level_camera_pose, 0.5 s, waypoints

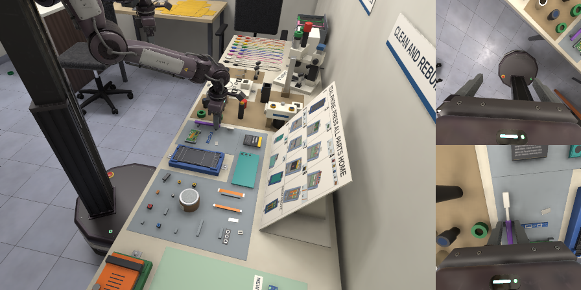R 12 624 808, 0 100 0, -24 0 -97, 26. L -265 416 1051, 0 100 0, 31 0 -95, 110. Base. Camera 652, 1 68 74, 100 -2 0
R503656452500600500476500403026 L434604513500600500531500405110 B500500500

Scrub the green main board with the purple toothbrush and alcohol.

R503656452500600500476500403000
